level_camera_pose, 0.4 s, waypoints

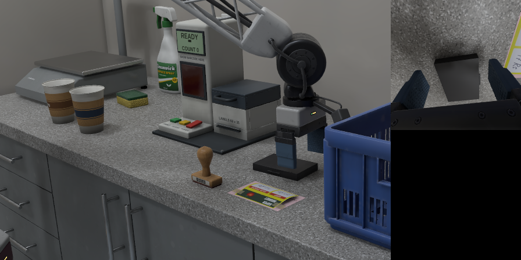R 182 419 1163, 0 100 0, -68 0 -74, 94. Camera 463, -2 29 96, 100 7 0
R546605541500600500432500426094

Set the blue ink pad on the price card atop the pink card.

R545612541500600500431500428067
